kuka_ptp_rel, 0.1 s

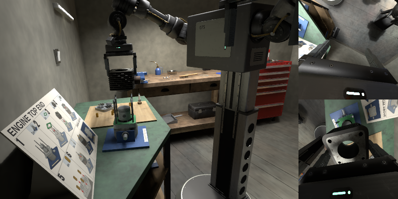R joints 119 13 -117 91 -70 28 -73, 556 -128 314, -1 0 -100, 86 -51 -1, 108. L joints -31 140 36 101 -74 39 136, 487 407 426, 0 0 -100, 0 100 0, 110. Torso joints 852. Base. Camera 848 605 425, -48 -83 -30, -86 51 -4

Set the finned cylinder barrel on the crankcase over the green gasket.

R: PTP_REL {A1 -0.86, A2 -0.75, A3 -0.36, A4 -0.33, A5 0.67, A6 -1.00, A7 -0.11}
R: GRIP(89.5)
L: PTP_REL {A1 0.11, A2 0.11, A3 0.12, A4 0.11, A5 -0.07, A6 0.08, A7 0.18}
